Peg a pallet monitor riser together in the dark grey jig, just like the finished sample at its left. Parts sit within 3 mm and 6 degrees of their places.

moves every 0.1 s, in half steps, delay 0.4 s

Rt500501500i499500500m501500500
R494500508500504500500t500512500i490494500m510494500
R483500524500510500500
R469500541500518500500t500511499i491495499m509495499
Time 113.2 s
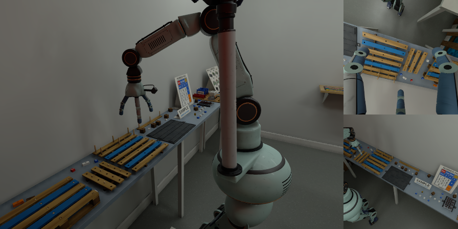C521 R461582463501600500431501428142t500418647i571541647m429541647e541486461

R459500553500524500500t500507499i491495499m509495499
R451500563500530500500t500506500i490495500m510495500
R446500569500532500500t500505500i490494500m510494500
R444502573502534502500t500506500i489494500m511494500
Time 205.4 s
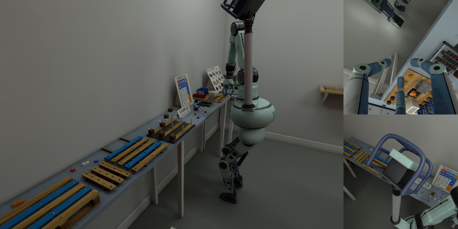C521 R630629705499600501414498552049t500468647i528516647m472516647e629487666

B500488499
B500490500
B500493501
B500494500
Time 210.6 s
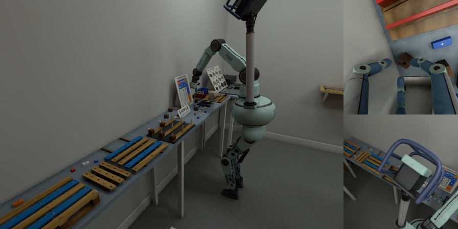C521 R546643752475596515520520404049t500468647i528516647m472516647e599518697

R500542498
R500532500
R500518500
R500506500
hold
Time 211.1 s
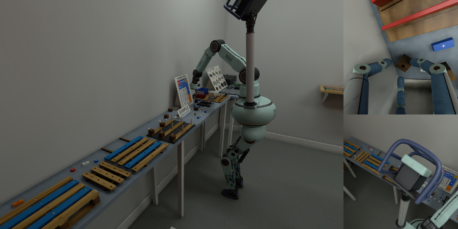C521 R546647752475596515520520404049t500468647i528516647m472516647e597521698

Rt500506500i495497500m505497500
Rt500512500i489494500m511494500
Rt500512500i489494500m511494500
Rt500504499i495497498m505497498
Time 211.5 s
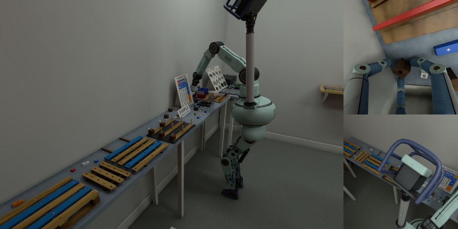C521 R546652752475596515520520404049t500468647i528516647m472516647e596524700

Rt500505497i491495495m509495495
Rt500509495i485492492m515492492
Rt500510495i484492492m516492492
Ri484493493m515494494
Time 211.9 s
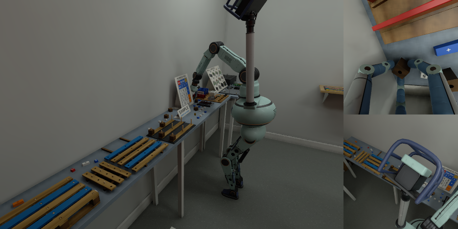C521 R546652752475596515520520404033t500477647i522512647m478512647e596524700

Rt500506497
Rm515495494
Ri484494493
R502498500
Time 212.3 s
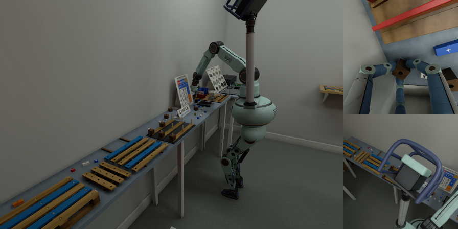C521 R546652752475596515520520404027t500481644i521510646m480510645e596524700

R510484496500496498500
R522470490502494496500
R526470489502494494500
R516486492i484495493m516496494
hold
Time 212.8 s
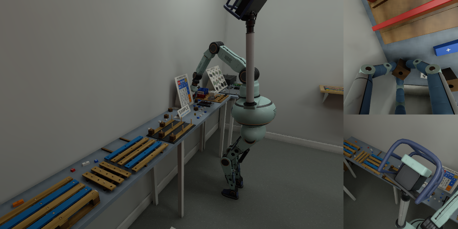C521 R546652752475596515520520404027t500481644i520510646m480510645e596523700

hold
Rm516496493
hold
R502498500
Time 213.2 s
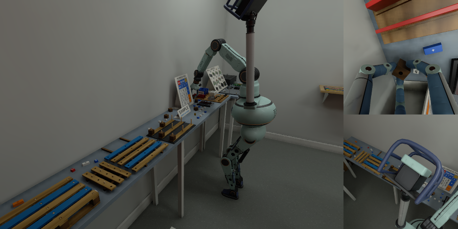C521 R550646750477596515524521405027t500481644i520510646m480510645e599518697

R512490500498506500500t500505498i483495493
R526478501496514498500
R540466497494522498500
R548458493494528496500m517496493
R550454481494532496500
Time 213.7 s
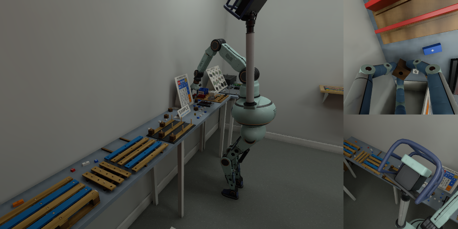C521 R550646750477596515524521405027t500481644i520510646m480510646e599518697

R545452465494532496500
R525460439494530496500
R506470416494526496500i482495492
R486482404496520496500
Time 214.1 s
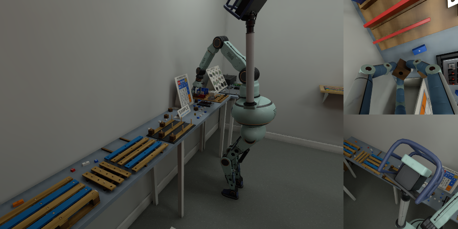C521 R559640749481597515509517402027t500481644i520510646m480510646e604512695

R472492401496514498500
R466498399498510498500
R466500397498508498500
R466498399496508500500t500504499
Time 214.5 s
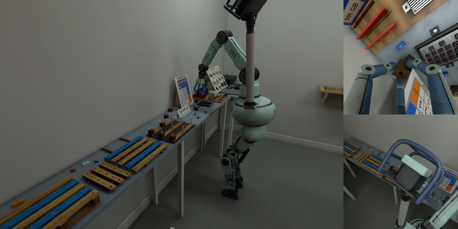C521 R565631736487598515487513402027t500481644i521510646m480510646e608501685

R466498399496510500500
R466498397498510500500
R466498399498508500500
R466498399496508500500i481496492
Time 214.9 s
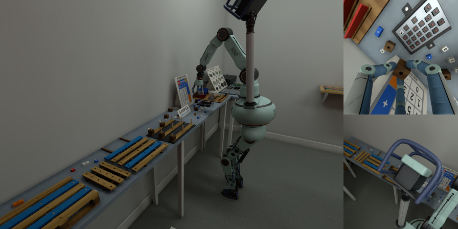C521 R559629715490598516479513403027t500481644i520510646m480510646e606497674

R466500399496510498500m518497492
R466500399498510498500
R466498399498508500500i482496492
R466498399496508500500m517497493
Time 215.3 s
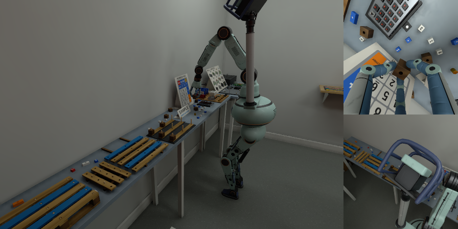C521 R551629692491598516472513405027t500481645i520510646m480510646e603495664

R468498399496510500500
R468498399498510498500
R466500401498508498500
R462502399496508500500
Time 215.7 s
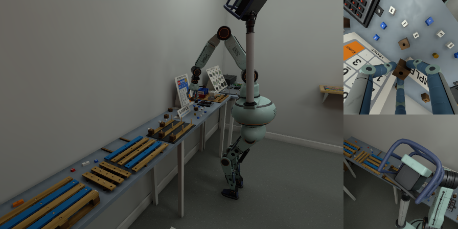C521 R544628670493599516466512407027t500481645i520511646m480511645e599495654

R462504401496508500500m518497492
R460506401498508500500
R460508403498508500500
R458512405498508500500t500503499m517497493
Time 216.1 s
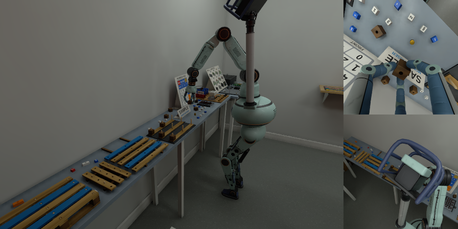C521 R537628648495599515459512410027t500481645i520511646m480511646e594498644

R456512407498508500500
R458512413498508498500
R464512423498506500500m518497493
R473510445498504500500
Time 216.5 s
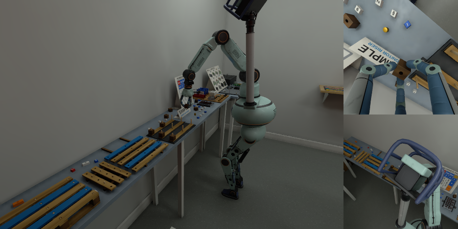C521 R528629626497599515453512412027t500481645i520511646m480511645e588503634

R483506464
R492504482
R498500494m518497492
hold
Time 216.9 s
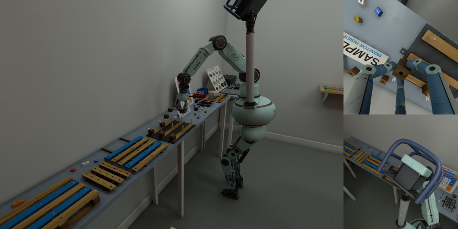C521 R520632609499599515449512415027t500481645i520511646m480511645e581512624

Ri481497492
R500502502
R500510502502502498500i482497492m517498493
R500518500504504496500
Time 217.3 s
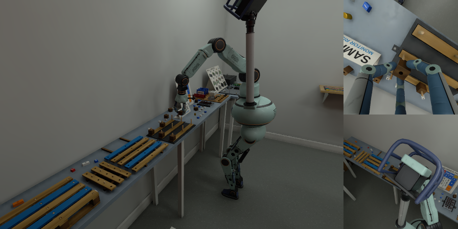C521 R517633602499599514448512416027t500481645i520511646m480511646e579515621

R500520500t500502499m518498493
R502518500i481496492
R502518502
R500524500i481497492
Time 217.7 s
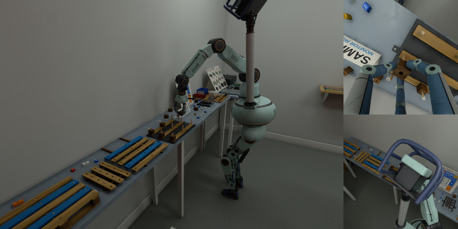C521 R517634602500599515447513416027t500481645i520511646m480511645e579516621

R500534500
R500542500
R500542500
R498534500
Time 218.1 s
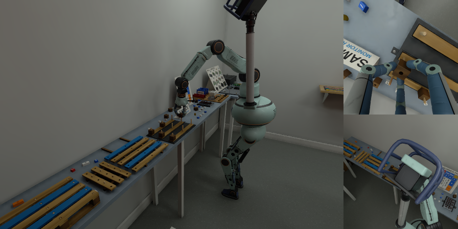C521 R518639602501599516446514417028t500481645i520511646m480511646e577519620

R500518500
R500506500
hold
hold
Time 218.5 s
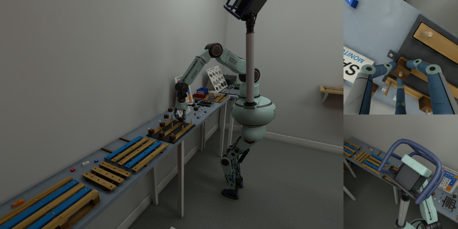C521 R517647602501599516446514417028t500481645i520511646m480511646e574524618

Rt500501500i490498497m509498497
Rt500499500i499500500m501500500
Rt500498500i502501500m498501500
Rt500496500i503502500m497502500
Rt500492501i505504500m495504500
Rt500492501i506504500m494505500
Rt500493501i503503500m497503500
Rt500496501m499501501
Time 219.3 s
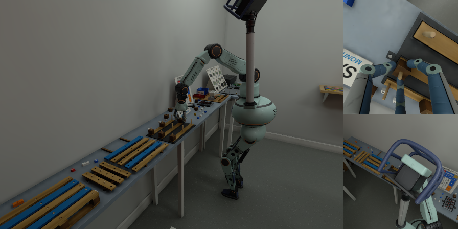C521 R517649602501599516446514417030t500480645i522511646m478511646e573525618

hold
hold
R500498500
hold
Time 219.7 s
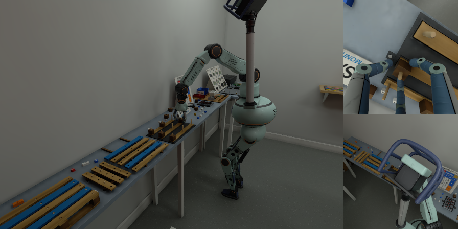C521 R517649602501599516446514417045t500471646i527515646m473516646e573525618

R500488500t500497500i502501500m498501499
R500470500
R508456514500502500500t500498500m498501500
R521448540498508500500
R533448565496512502500
R538456579494512502500
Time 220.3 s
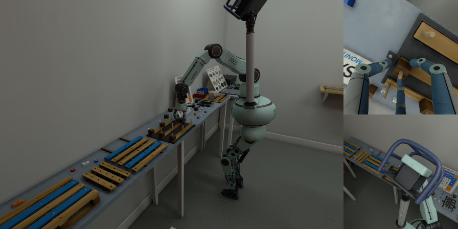C521 R517648602501599516446514417046t500469646i527516646m473516647e573524618

R542468587494514500500
R544480591494514500500
R544490593496512502500
R544498593496512502500
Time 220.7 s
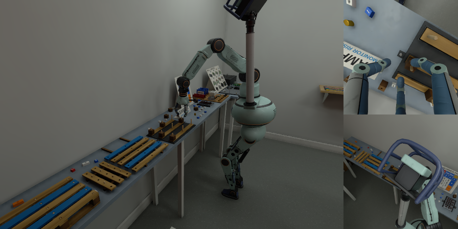C521 R521637610500599514442512419051t500467646i529517646m471517647e579514625

R544500591496514500500
R544500593496514500500
R544500595496512500500
R544500593496512500500
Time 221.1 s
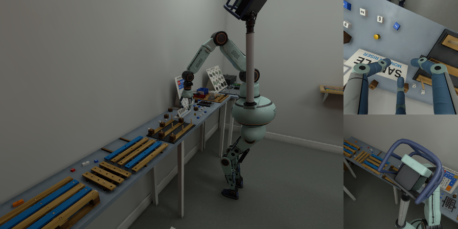C521 R530632627500600509435507424051t500467646i529517646m471517647e587504637

R546502591496512500500
R546508593496514500500
R540520583496512500500
R532536569498508500500
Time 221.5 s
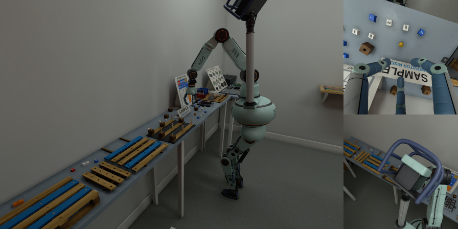C521 R541632650500600505427503432051t500467646i529517646m471517647e593499648

R521542544500506500500
R510540518
R502528504
R500512500500500500500
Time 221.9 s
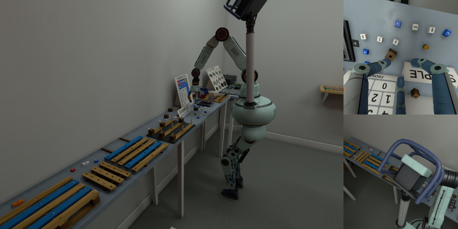C521 R551634670500600501421500439051t500467646i529517646m471517647e596498659

R500502500
hold
hold
R502518498
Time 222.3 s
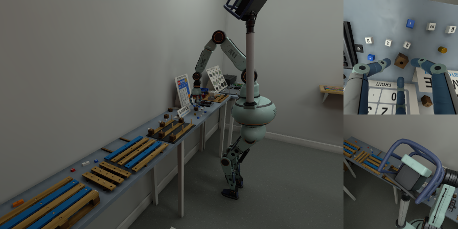C521 R553642676500600500419500441051t500467646i529517646m471517647e592502664

R502536498
R502542500
R500534500
R500518500
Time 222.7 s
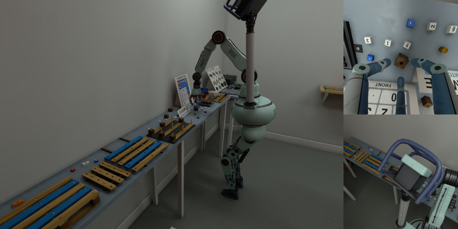C521 R553643676500600500419500441051t500467646i529517646m471517647e592503664

hold
hold
Rt500506500i496497500m505497500
Rt500512500i491494500m511494500
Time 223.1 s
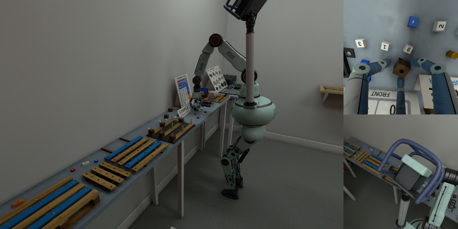C521 R554651675500600500419500441051t500467646i529517646m471517647e587508666

Rt500512500i491494500m511494500
Rt500505500i491495500m505497500
Ri499500500
Rt500503499i495498498m506497497
Rt500508496i489495494m513493493
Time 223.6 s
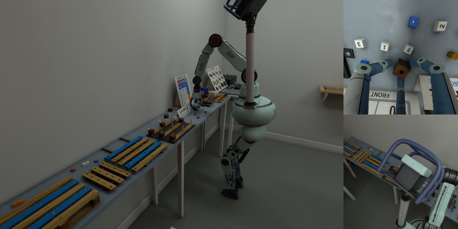C521 R554651676500600500419500441042t500472647i526515646m475514647e587508666

Rt500512495i484492492m518491491
hold
hold
R498482498500502500500t500507497i484494493
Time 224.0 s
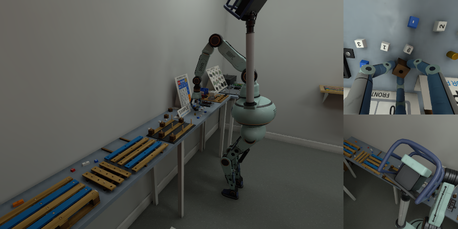C521 R554651675500600500419500441031t500478646i522512647m479511647e587508666

R492462492500508500500t500503498i483495493m517495492
R484448482500518500500i483496493m518496492
R477440471500526500500
R469440463500530500500
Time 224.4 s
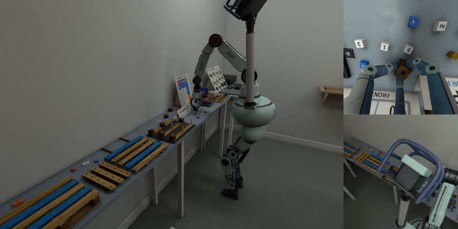C521 R554651676500600500419500441024t500484644i521509645m480508646e587508666

R461444455498532500500i482497493
R457454449498534500500m519497492
R453464445498534500500t500503499
R447478439498532500500i482497492m519498492
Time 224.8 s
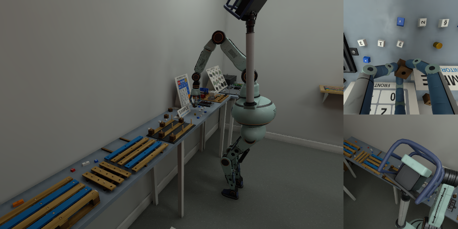C521 R551641672500600500413500451024t500485643i521509645m480508646e592502661

R443488435498532500500
R439494433498534500500i482498492
R438498431498534502500t500502499i482498493
R440502431498532502500
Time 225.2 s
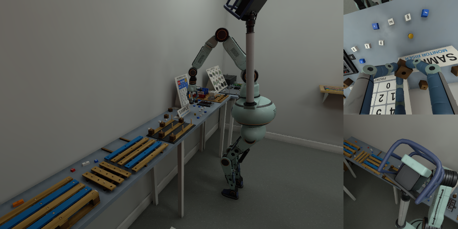C521 R541630661500600500403500475023t500485643i521509645m481508646e595498654

R440502431498532500500i482498493m519498492
R440502429498534500500
R438504429498534502500t500501500
R438508429500532502500i482499493
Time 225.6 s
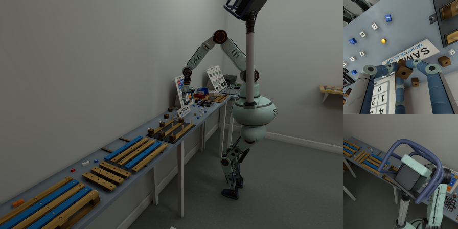C521 R528628646500600500400500501024t500485644i521509645m481509646e589503647

R440510431500532502500
R445510437498530502500i481499493
R453510447498526502500m519499492
R465508461498520502500t500500499
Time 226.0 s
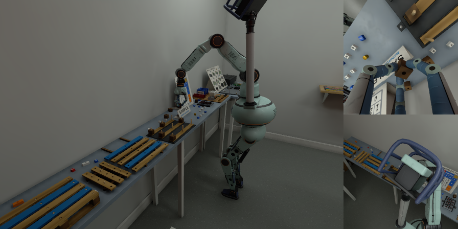C521 R514629630500600500404500526024t500485644i521509645m481509646e581510640

R477506473498512502500i481498492
R488504486500506502500t500499500m520499492
Rt500505498i485493493m515493493
hold
